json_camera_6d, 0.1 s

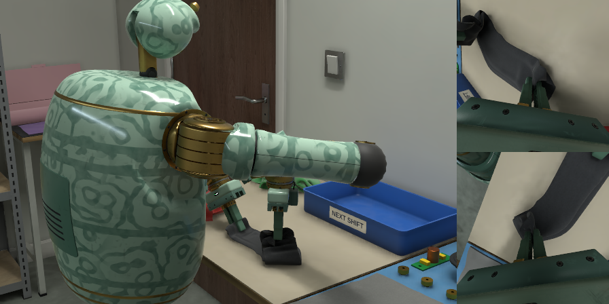R 121 198 1525, -1 98 22, 15 -21 97, 5. L 28 204 1688, 41 90 -12, -62 38 69, 6. Base. Camera 1491, -2 -96 -28
{"right": {"position": [0.121, 0.198, 1.525], "rotation": [-0.988, -0.042, 0.146, 0.152, -0.213, 0.965], "gripper": 0.005}, "left": {"position": [0.028, 0.204, 1.688], "rotation": [-0.668, 0.211, -0.714, -0.618, 0.377, 0.690], "gripper": 0.006}, "base": [0.000, 0.000, 0.000]}

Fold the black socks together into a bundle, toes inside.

{"right": {"position": [0.122, 0.214, 1.546], "rotation": [-0.989, -0.034, 0.146, 0.150, -0.207, 0.967], "gripper": 0.000}, "left": {"position": [0.029, 0.203, 1.688], "rotation": [-0.668, 0.208, -0.714, -0.611, 0.394, 0.686], "gripper": 0.000}, "base": [0.000, 0.000, 0.000]}
